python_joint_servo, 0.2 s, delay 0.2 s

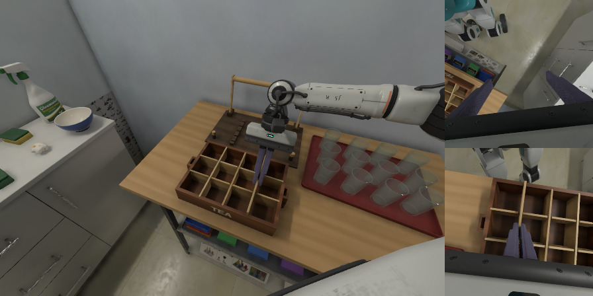R joints 86 52 -97 94 -69 84 -101, 406 -218 67, -32 26 -91, 64 77 0, 4. L joints -5 124 28 114 -50 93 -144, 337 330 322, 0 0 -100, 0 100 0, 128. Torso joints 369. Base. Head -17 46. Camera 147 -24 520, 67 -21 -72, -30 -96 0
right.servo_j([1.496, 0.900, -1.689, 1.641, -1.211, 1.468, -1.759])
right.gripper.move(0.004)
left.servo_j([-0.092, 2.172, 0.487, 1.993, -0.878, 1.615, -2.521])
left.gripper.move(0.128)
torso.move(0.369)
base.move(0.000, 0.000, 0.000)
head.move(-0.300, 0.798)

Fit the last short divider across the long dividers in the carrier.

right.servo_j([1.480, 0.897, -1.692, 1.635, -1.221, 1.453, -1.767])
right.gripper.move(0.000)
head.move(-0.297, 0.798)
